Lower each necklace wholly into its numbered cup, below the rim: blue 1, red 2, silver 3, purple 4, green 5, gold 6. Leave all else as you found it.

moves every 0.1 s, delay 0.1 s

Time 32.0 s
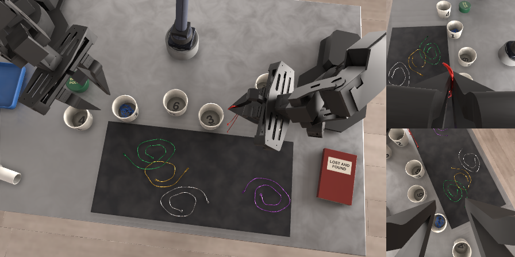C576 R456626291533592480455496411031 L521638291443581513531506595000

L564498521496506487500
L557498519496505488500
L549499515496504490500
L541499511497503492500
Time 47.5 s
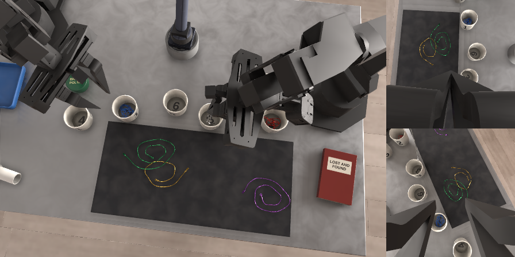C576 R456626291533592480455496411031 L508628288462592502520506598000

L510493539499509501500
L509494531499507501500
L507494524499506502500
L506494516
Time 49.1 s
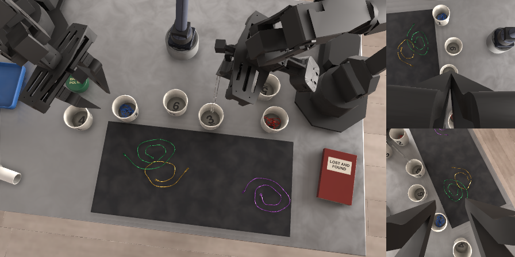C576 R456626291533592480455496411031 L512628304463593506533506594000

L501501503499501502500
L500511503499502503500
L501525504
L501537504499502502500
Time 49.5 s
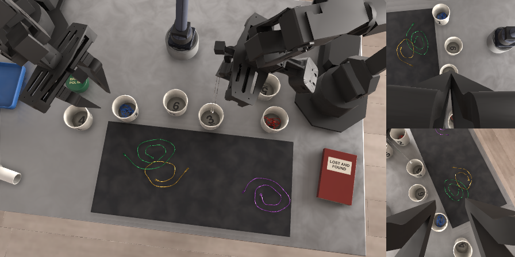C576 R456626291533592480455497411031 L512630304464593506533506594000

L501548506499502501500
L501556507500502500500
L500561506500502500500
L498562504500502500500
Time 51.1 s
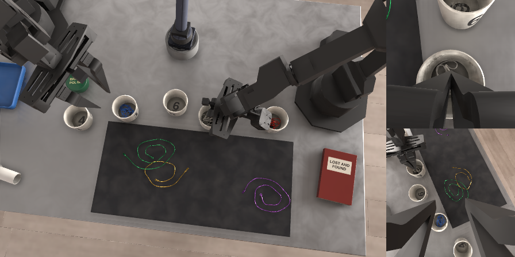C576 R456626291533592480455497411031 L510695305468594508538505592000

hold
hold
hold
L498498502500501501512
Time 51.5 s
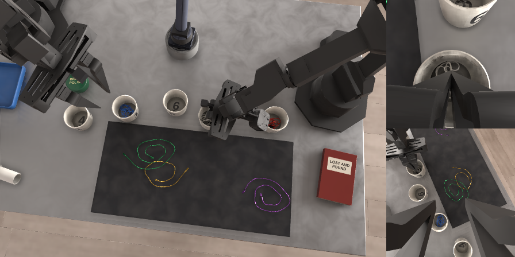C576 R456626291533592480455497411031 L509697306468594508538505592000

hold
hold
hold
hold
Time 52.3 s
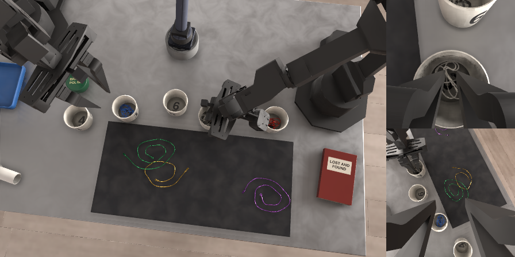C576 R456626291533592480455497411031 L510697306469595508538504592012

L501452482498496504503
L512460473498494502500
L521470465498492500500
L528482456498489499500
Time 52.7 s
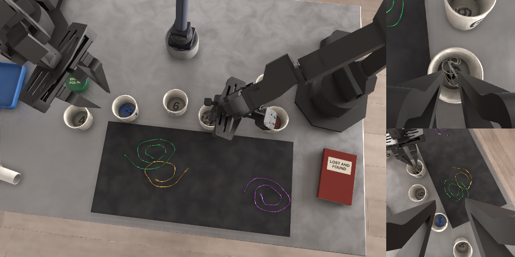C576 R456626291533592480455497411031 L512688302469595507535505593015

L531491448498487498504
L536501443498486497500
L539506441499485496503
L539507439499484497500
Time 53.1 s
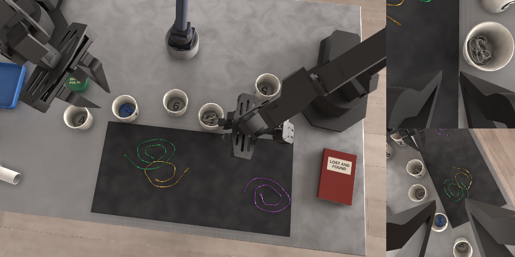C576 R456626291533592480455497411031 L521686288472596502523505597019

L538507439499484497500
L538506440499484497500
L537505441499485497505
L537502441499485497500
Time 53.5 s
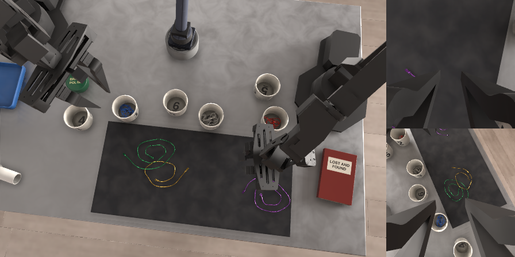C576 R456626291533592480455497411031 L534689270477597497507504600022

L537502442499485497500
L535502443499486497500
L532503446499488498503
L526501453498491498500
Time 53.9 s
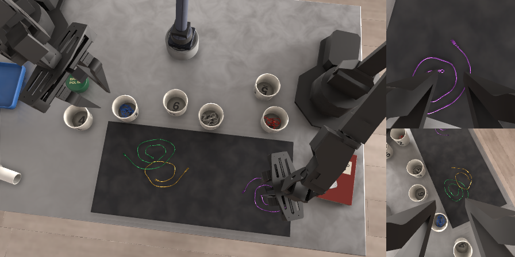C576 R456626291533592480455497411031 L546692253482598495490504599027

L521499462498493499500
L512496474
L505495484
hold
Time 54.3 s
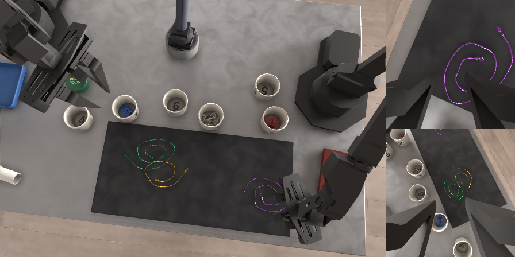C576 R456626291533592480455497411031 L554694242485599494482504598030

L499494493
L499494494498500501496
L497497494498499499500
L494502494499499497491
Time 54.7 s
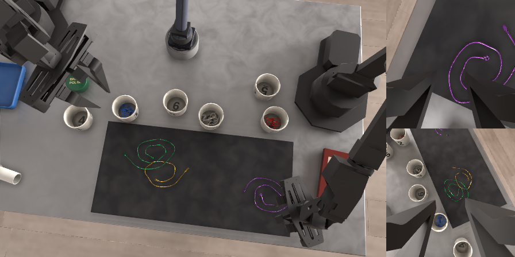C576 R456626291533592480455497411031 L554694241485599494481504598029

L493508494499499495500
L491513495499501493500
L492516495499501494500
L493515494499501495500
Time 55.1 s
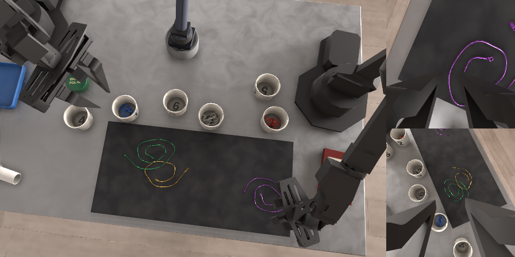C576 R456626291533592480455497411031 L554698241491599495480503598020

L495513494
L496509494499501499497
L496504495
hold
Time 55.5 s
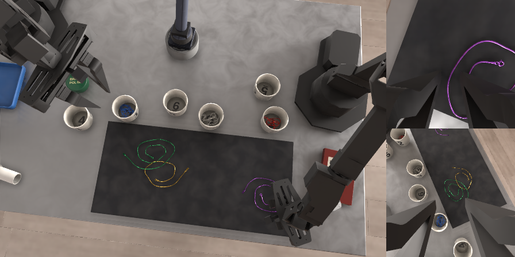C576 R456626291533592480455497411031 L553704240496600496481503598017

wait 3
L496499495498501500483
hold
hold
L497499494498500501500
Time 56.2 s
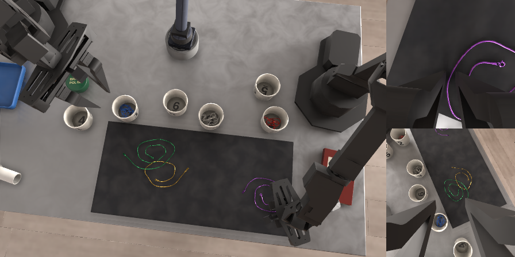C576 R456625291533592480455497411031 L553704241497600496482503598006

hold
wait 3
L497489494497499503500
L498479494497499505500
L498463493496499507500
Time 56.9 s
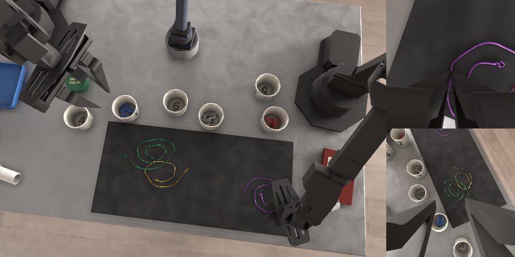C576 R456625291533592480455497411031 L553704241496600496481503598001

L498445493494500509500
L499431493493499512500
L498421494493499514500
L499415493493499515500
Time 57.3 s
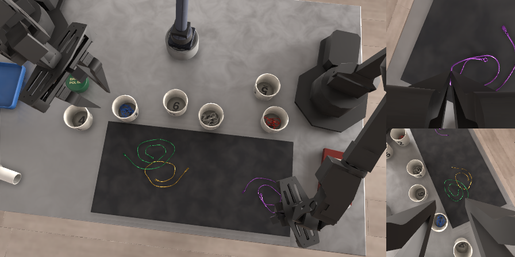C576 R456625291533592480455497411031 L553692241488599494481504598000

L499412493493499515500
L499412495493499515500
L500413499493499515500
L501415503494499513500
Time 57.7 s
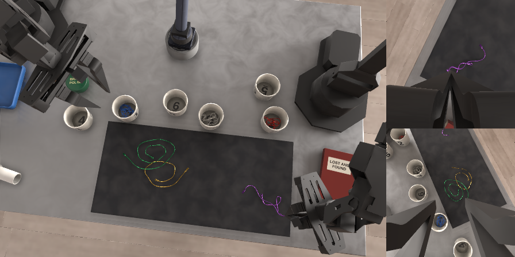C576 R456625291533592480455497411031 L553669240474596491480504598000

L503417505495498511500
L505417507
L506417507
L505421507497499502500
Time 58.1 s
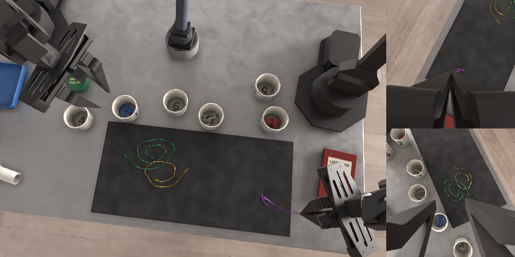C576 R456625291533592480455497411031 L554647242466593489478504598000

L503429507
L501440507498500501500
L499452506
L498467504
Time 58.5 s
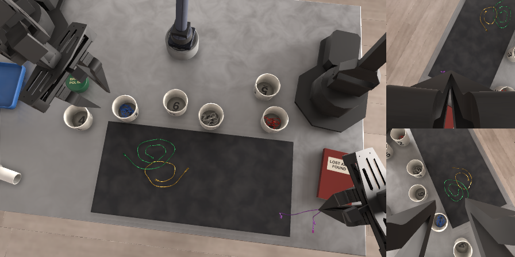C576 R456625291533592480455497411031 L555627244465593488478504597000

hold
hold
hold
hold
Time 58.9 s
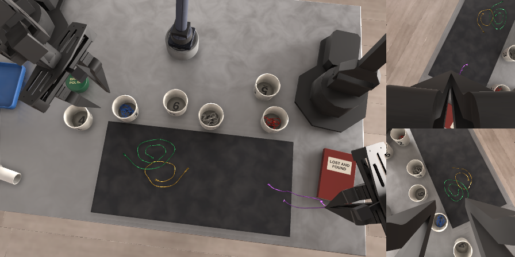C576 R456625291533592480455497411031 L555623245466593489478504597000

hold
hold
hold
hold
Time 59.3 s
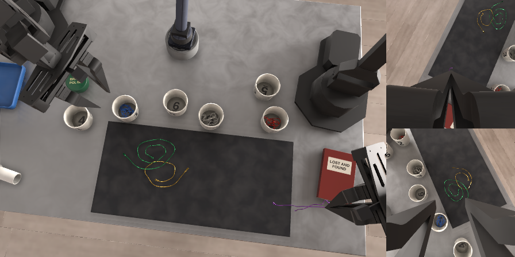C576 R456625291533592480455497411031 L555623245466593489478504597000

hold
hold
hold
hold
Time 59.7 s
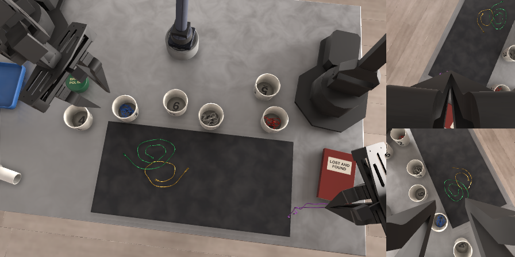C576 R456625291533592480455497411031 L555623245466593489478504597000

hold
hold
hold
hold
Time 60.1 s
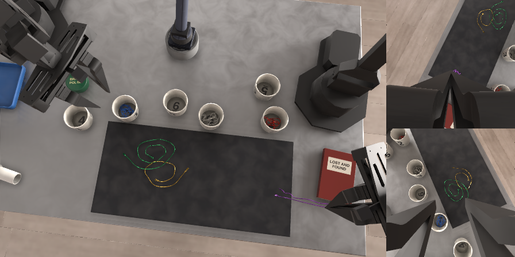C576 R456625291533592480455497411031 L555623245466593489478504597000

hold
hold
hold
hold
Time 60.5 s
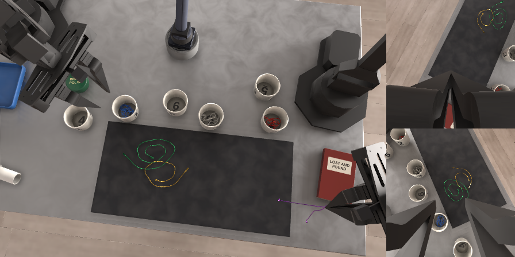C576 R456625291533592480455497411031 L555623245466593489478504597000

hold
hold
R499487502497500497500
R499488501496500495500 L493491502498501502500
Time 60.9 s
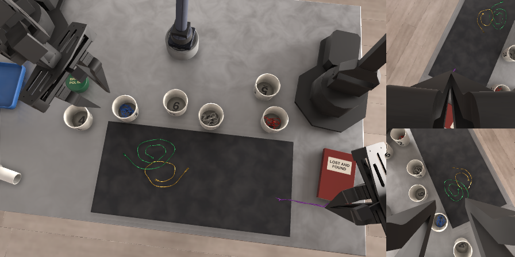C576 R456625291533592480455497411031 L555623245466593489478504597000

R499488499495499492500 L487489505498502503500
R500488498493499488500 L480488507497504504500
R500488496491499485503 L474487509497505505500
R502489494489499482500 L469487512497506505500
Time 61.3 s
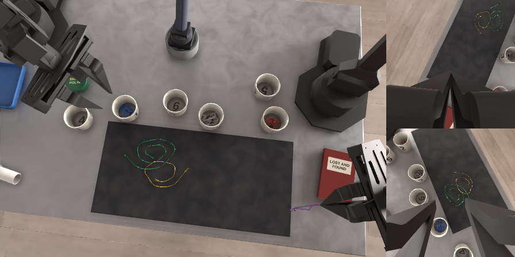C576 R457626291539589478456497410031 L552622246464593489480503598000

R504491494489499480500 L464487515497506505500
R506491494489499479500 L456486518496507506500
R506491494489499478504 L449486521496509507500
R506491494489499478500 L442487524496510508500
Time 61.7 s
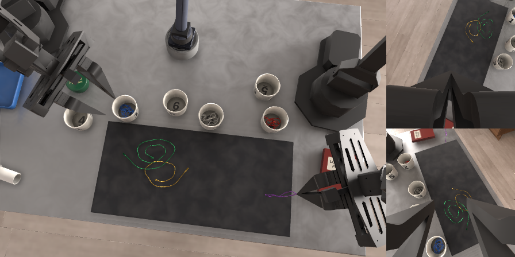C576 R459628289555578471458497410038 L541620251460591491486504599000

R506491495489499478500 L437489526497510508500
R506491495490500479500 L433489529497509508500
R506490495490500480500 L431489530497509509500
R504488496492501482500 L431488531497508509500
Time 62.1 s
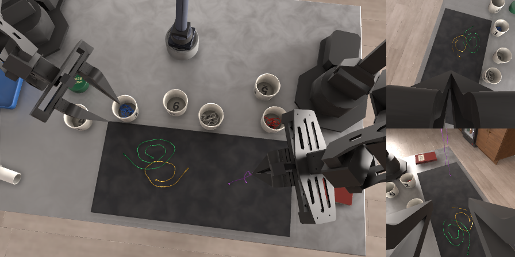C576 R462630287570562466459496409038 L522620259453588494495504600000

R502487497493501485503 L433488530497507509500
R499485498 L433489529497506509500
L432490528497506509500
L435490527497505509500
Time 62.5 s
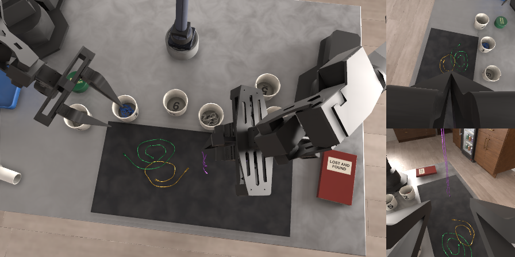C576 R464631286578552464459497409041 L501619268447585497502505600000

L439490526498504509500
L446488524498502509500
L453487522498502508500
L461486518498501508500
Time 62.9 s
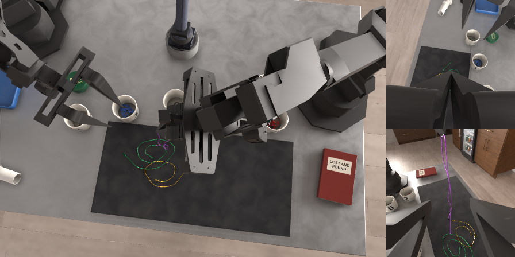C576 R464631286578551464459498409041 L483619276441581498506506600000

L468486515
L474487511498500506500
L480487509
L487487507
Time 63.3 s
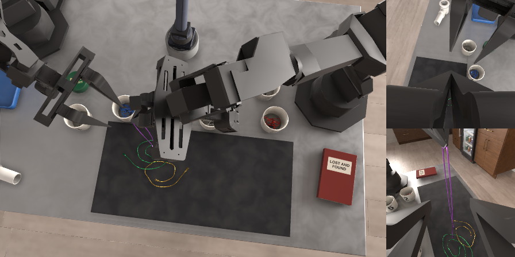C576 R464631286578551464459498409041 L473619280439579498506507600000

L493487505499500504500
hold
L499488503
hold
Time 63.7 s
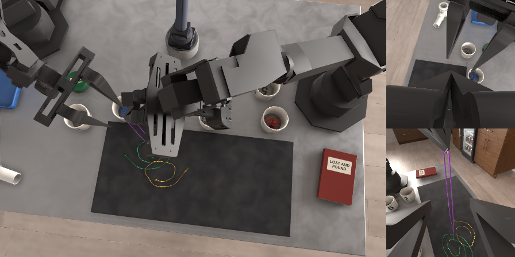C576 R464631286578551464459498409041 L471619281438578498506507600000

hold
hold
hold
hold
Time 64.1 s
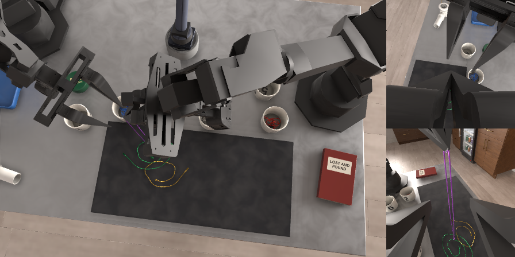C576 R464631286578551464459498409041 L471619281438578498506508600000

hold
hold
hold
hold
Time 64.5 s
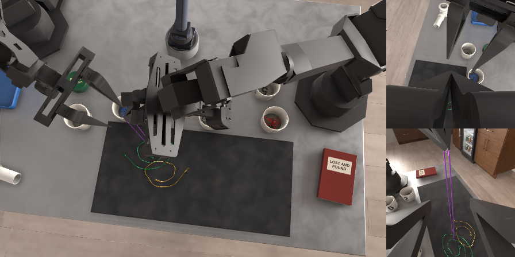C576 R464631286578551463459498409041 L471619281438578498506508600000

hold
hold
R503487499498500498497
R509489497499500498494
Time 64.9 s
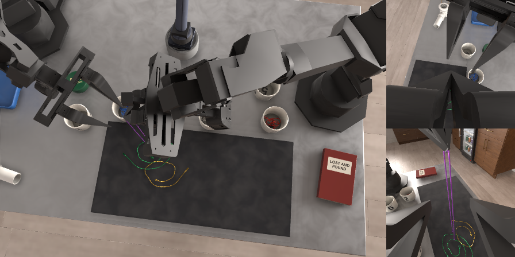C576 R464631286578551463459498409041 L471619281438578498506508600000

R517490493499499498500
R524490491499498498497
R528489491498497498500
R529487490
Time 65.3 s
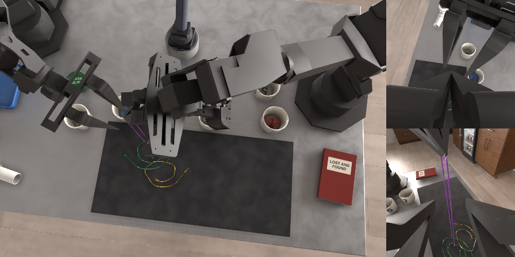C576 R468631283578551464459498409032 L471619281438578498506508600000

R525487491498498498500
R520486494498498498468
R513487497
hold
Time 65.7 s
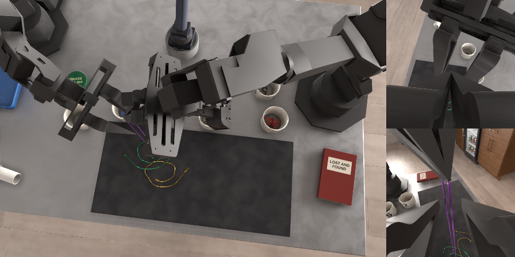C576 R475631280579551466461498408019 L471619281438578498506508600000

hold
hold
hold
hold
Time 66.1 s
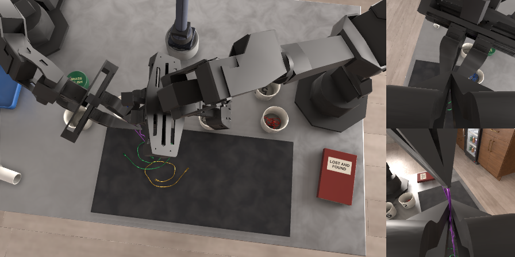C576 R476631280579551466462498408000 L471619281438578498506508600000

hold
L500489503499501503512
hold
hold
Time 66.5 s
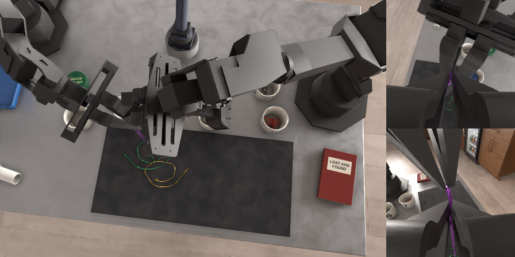C576 R476631280579551466462498408000 L471619281438578498506508600008

hold
hold
hold
R495484502498501499500 L506484505499500502500
